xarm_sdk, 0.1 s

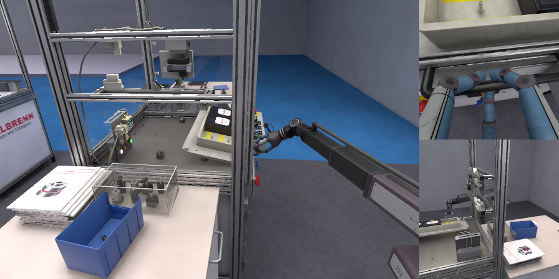R 531 -780 20, 82 -12 -56, -40 -82 -41, 10, tips 0 -14 146, 13 2 145, -10 6 144. Camera 608 503 669, 12 -90 -43, -99 -12 -3
arm.set_servo_cartesian([530.6, -780.2, 19.9, -143.8, -45.9, -53.9])
arm.set_gripper_position(63)
arm.move_thumb(0.0, -14.4, 146.2)
arm.move_index(13.0, 1.7, 145.2)
arm.move_middle(-10.5, 6.1, 144.4)

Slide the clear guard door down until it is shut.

arm.set_servo_cartesian([526.6, -781.3, 17.4, -144.2, -46.0, -53.5])
arm.set_gripper_position(0)
arm.move_thumb(0.0, -12.0, 145.0)
arm.move_index(8.8, 5.2, 144.3)
arm.move_middle(-11.2, 6.5, 144.7)
